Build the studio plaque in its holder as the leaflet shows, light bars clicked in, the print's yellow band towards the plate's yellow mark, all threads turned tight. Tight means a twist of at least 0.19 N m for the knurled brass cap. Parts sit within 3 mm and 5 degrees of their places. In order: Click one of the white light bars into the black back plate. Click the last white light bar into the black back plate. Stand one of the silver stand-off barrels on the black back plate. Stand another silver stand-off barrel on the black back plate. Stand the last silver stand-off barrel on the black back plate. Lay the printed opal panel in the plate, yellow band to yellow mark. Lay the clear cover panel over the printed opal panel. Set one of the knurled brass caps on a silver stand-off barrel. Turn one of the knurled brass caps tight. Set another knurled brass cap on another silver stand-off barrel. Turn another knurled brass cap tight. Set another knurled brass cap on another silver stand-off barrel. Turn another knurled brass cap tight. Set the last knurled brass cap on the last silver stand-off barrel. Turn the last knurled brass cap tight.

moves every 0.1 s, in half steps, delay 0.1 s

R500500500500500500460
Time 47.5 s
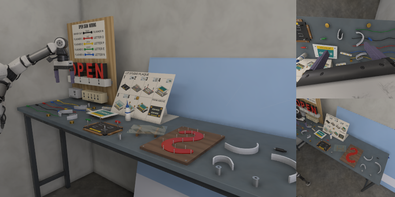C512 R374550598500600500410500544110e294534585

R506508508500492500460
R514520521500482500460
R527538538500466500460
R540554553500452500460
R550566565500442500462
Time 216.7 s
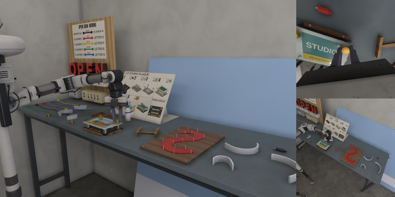C512 R458594536501600501596500472024e383549587

R500502500501624503500
R500502500501624503500e503508499
R500500500501622503500
R500500500501622503500e503506499
R500502500501612503510
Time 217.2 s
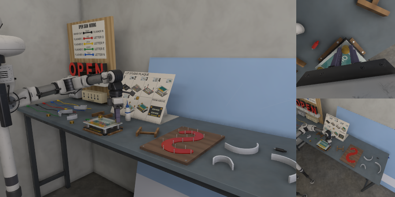C512 R458594536501600501531501405024e384551587

R500502500502554501500
R500502500500484500500e497494501
R500502500500424500500
R500500500500390500500
R498500499501374498500e497492501
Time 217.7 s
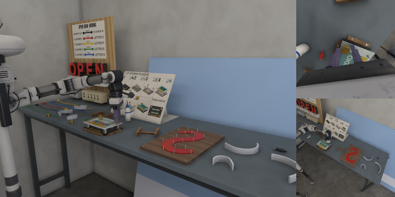C512 R458594536500600501497501400034e384551587

R500500500501372498500
R500498500501372498500e498484499
R500500500498372499500
R500498500501372498500e496486501
R500500500501372498500
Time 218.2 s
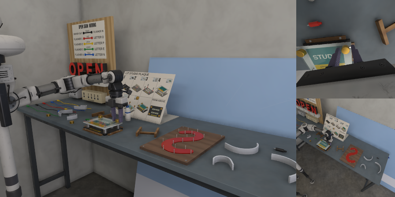C512 R458594536500600501588500452034e384549587

R500500500501372498500e496484501
R500500500498370499500
R500500500498370499500e496484501
R500500500499372497500
R500500500501372498500e499482497
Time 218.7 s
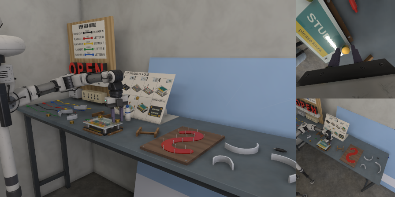C512 R458594536500600501581499559034e383546587

R500500500500372500500
R502500501500372500500e499484497
R500500500499372497500
R500500500501372498500e497478497
R500500500499372497500
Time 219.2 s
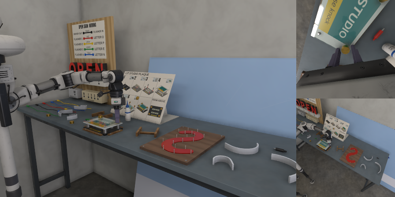C512 R458594536500600502482499598034e382542586

R500498500499372497500e497478497
R500500500498372499500
R500500500500372500500e497478495
R500502500500372500500
R500498500501372498500e496474494
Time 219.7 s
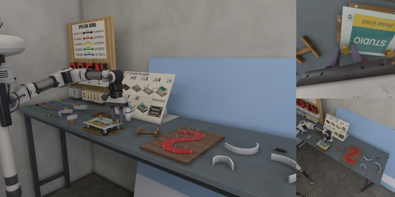C512 R458594536500600501404500527034e382538586

R500500500499378497481
R500498500501410498500e495478496
R498502499500446500500
R500500500500478500500
hold
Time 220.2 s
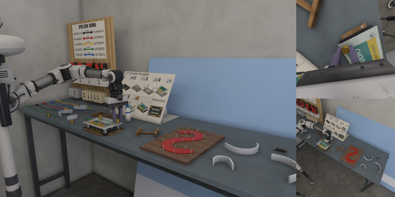C512 R458594536500600502417501444024e381532585

hold
R500500500500500500500
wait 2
R500500500500548500500
R500500500500598500500e500518506
R500500500499624502500
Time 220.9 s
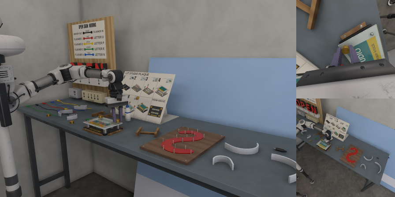C512 R458594536500600502414501450024e381533585

R500500500499624502500e503522505
R500500500501626503500
R500500500501626503500e503520503
R500500500501626503500e504516501
R500500500501626503500
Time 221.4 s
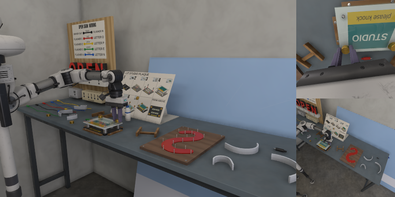C512 R458594536501600501422500562024e382539586

R500500500501626503500e506516500
R500500500501626503500
R500500500501626503500e504512499
R500500500502626501500
R500500500502624501500e504512499
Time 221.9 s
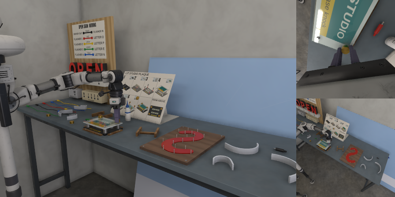C512 R458594536500600501509499600024e382544587

R500500500502624501500
R500500500502626501500e505508497
R500500500502626501500
R500500500502626501500e503506499
R500500500500626500500
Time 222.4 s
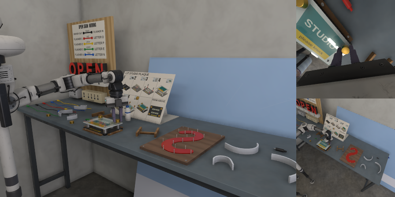C512 R458594536500600501596499527024e383547587

R500500500499626502500e499508502
R500500500499626502500
R500500500501626503500e503504499
R500500500501626503500
R500500500501626503500e503506499
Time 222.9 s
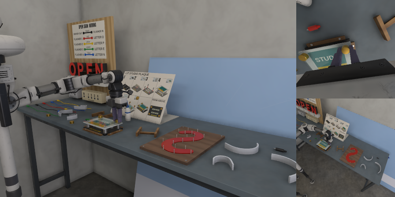C512 R458594536501600501568500426024e383550587

R500500500501626503500
R500500500501626503500e500504500
R500500500502614501510
R500500500500554500500
R500500500500484500500
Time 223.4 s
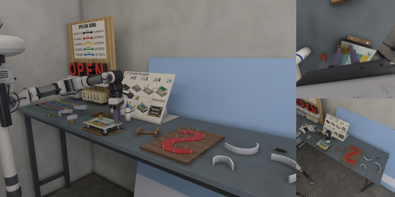C512 R458594536501600501472501404025e384552587

R500500500500422500500e501488498
R500500500501390498500
R500500500501374498500
R500500500501372498500e497492501
R500500500500372500500
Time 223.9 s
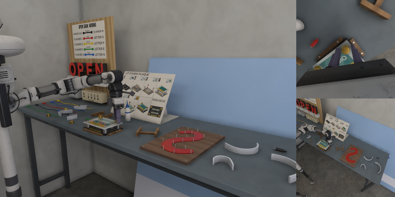C512 R458594536501600501548501412034e384551587

R500500500500372500500e498484499
R500500500499372497500
R500500500501372498500e498488499
R498500499501372498500
R500500500500372500500e498486499
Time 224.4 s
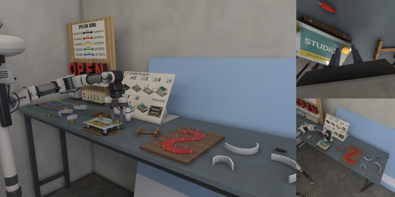C512 R458594536500600502600500504034e383548587

R500500500499370497500
R502500501499370497500e496484501
R500500500501372498500
R500498500500372500500e499484497
R501500498498372499500
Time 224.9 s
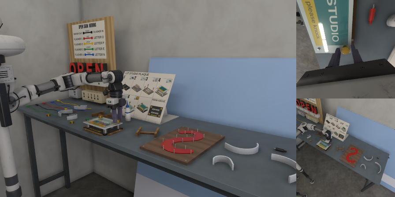C512 R458594536500600502539498592034e383545587

R500500500499372497500e496482499
R499500502501372498500
R500500500501372498500e497478497
R500500500498372499500
R500500500499372497500e497478497
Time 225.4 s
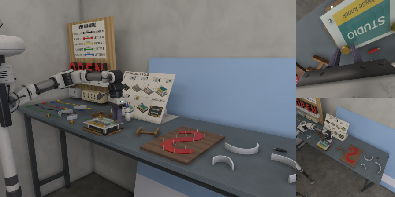C512 R458594536500600502434499575034e382541586

R500500500499372497500
R500500500501372498500e497476495
R500500500498372499500
R500500500498378499481e496474494
R500500500500410500500
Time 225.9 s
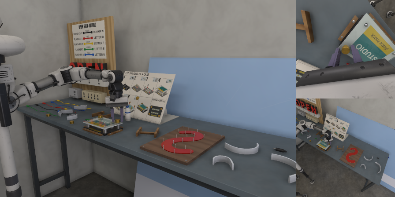C512 R458594536500600501403501474034e381536585

R500498500501446498500
R500500500501478498500
hold
R500500500500500500500
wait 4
R500500500500548500500
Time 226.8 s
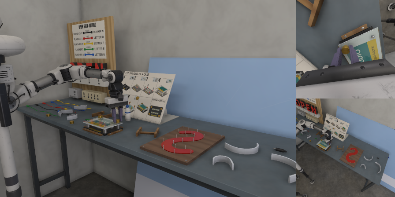C512 R458594536500600501418501443024e381533585

R500500500502598501500e503520505
R500500500501624503500e503522505
R500500500501624503500
R500500500499624502500e503518503
R500500500499624502500
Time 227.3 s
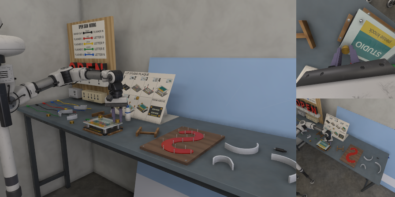C512 R458594536501600502401501514024e381538586

R500500500501626503500e506516500
R500500500501626503500
R500500500501626503500e506518500
R500500500501624503500
R500500500503624503500e505508497
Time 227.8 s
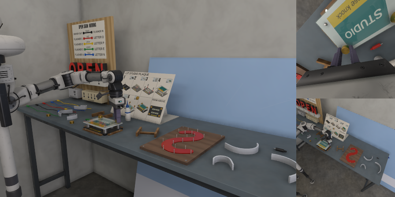C512 R458594536501600501467500594024e382543587

R500500500504626501500
R500500500502626501500e502510501
R500500500502626501500
R501500498502626501500e503506499
R501500498501626503500
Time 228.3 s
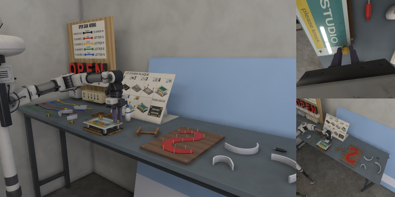C512 R458594536500600501569499573024e383546587

R500500500499626502500e499510502
R498500499499624502500
R498500499499624502500e502510501
R498500499501626503500
R498500499501626503500e503506499
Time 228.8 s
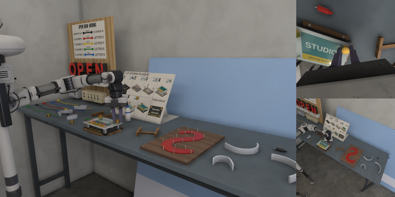C512 R458594536501600501596500472024e383549587

R498500499501626503500
R498500499501624504500e500504500
R500500500501624504500
R500500500501626503500e503506499
R499500502501614503510
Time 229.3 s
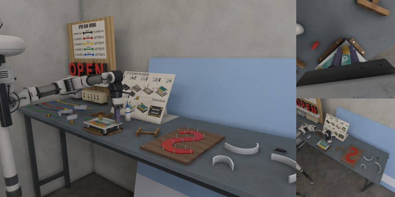C512 R458594536501600501520501402024e384551587

R499500502502554501500
R499500502502484501500e497494501
R500500500501424498500
R500500500501390498500e497492501
R498500499500374500500
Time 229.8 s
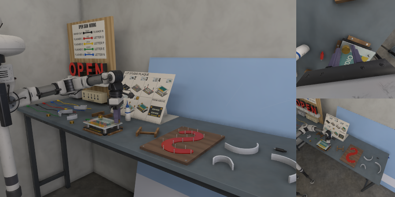C512 R458594536500600501495501400034e384552587

R500500500500372500500e498488499
R501500498501372498500
R500500500501372498500e498484499
R500498500499372497500
R500500500499372497500
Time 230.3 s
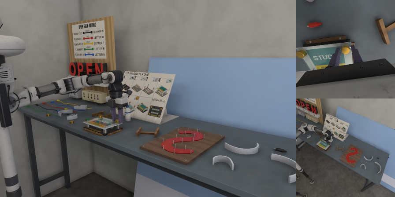C512 R458594536500600502587501450034e384550587

R500502500500372500500e498490499
R500500500500372500500
R500498500501370498500e498486499
R500500500501370498500e498486499
R500500500499372497500
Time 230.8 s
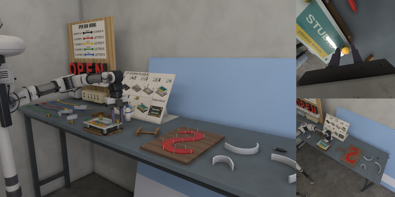C512 R458594536500600502582499557034e383547587

R500500500499372497500e499482497
R500500500498372499500
R502500501500372500500e499484497
R500500500500372500500
R500500500501372498500e497478497
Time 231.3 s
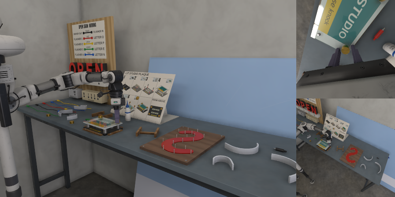C512 R458595536500600501484499599034e382543587

R500500500499372497500
R500500500499372497500e494478498
R500500500499372497500
R500500500501372498500e497476495
R500500500500372500500
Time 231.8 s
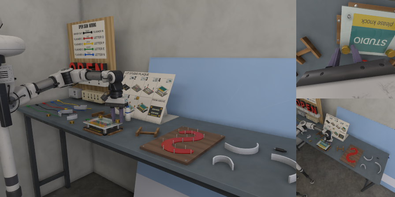C512 R458595536501600501404500529034e382539586

R500498500498378499481e497476495
R500500500499410497500
R500498500501446498500
R500502500500478500500
hold
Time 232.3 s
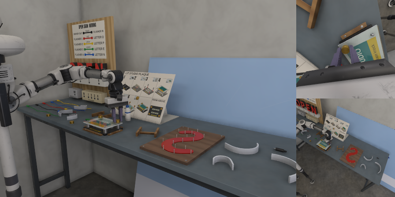C512 R458594536501600502416501445024e381534585

R500502500500500500500
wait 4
R500502500500548500500
R500502500499598502500e503518503
R500502500499624502500
R500502500501626503500e503520503
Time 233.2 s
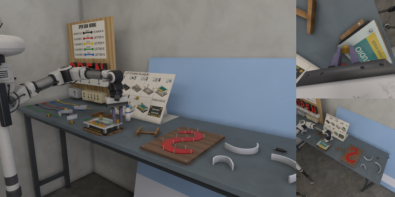C512 R458594536501600501404501471024e381536586

R500502500501626503500
R498502499501626503500e506520502
R498502499501626504500
R498502499501626504500e507512498
R498502499501626503500
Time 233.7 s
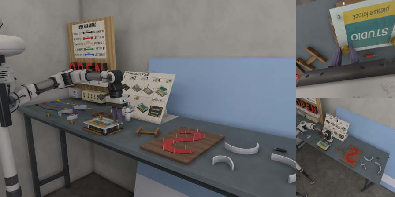C512 R458594536501600501430500572024e382541587

R498502499501626503500
R498502499503626503500e507516498
R500502500501626503500
R500502500502624501500e502510501
R500502500502624501500
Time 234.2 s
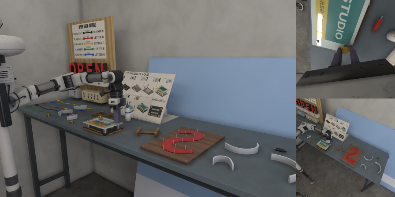C512 R458594536500600501532499595024e383546587

R500502500502626501500e499508502
R500502500502626501500
R500502500502626501500e503506499
R500502500501626503500
R500502500499626502500e503506499
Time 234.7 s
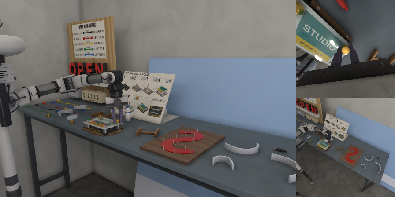C512 R458594536501600502599499515024e383548587

R500502500499624502500
R500502500499624502500
R500502500501626503500e505510497
R500502500501626503500
R500500500501626503500e503504499
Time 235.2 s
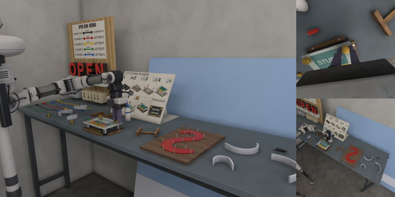C512 R458595536501600501559500419024e384551587

R500500500501624503500
R500500500502614501510e503504499
R500500500500554500500
R500500500500484500500
R500500500500424500500e501488498
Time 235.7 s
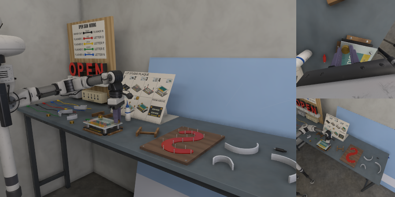C512 R458595536500600501471501404024e384553587

R500500500501392498500
R500500500501376498500
R500500500501374498500e497492501
R500500500500374500500
R500500500500374500500e501488498
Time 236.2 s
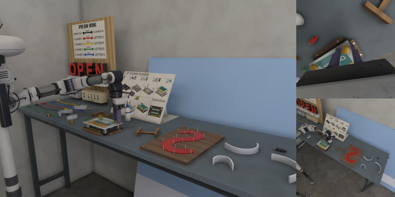C512 R458595536501600501556501417034e384551587

R500502500499374497500
R502500501501374498500e498488499
R500500500501374498500
R500500500501372498500e498486499
R500500500499372497500
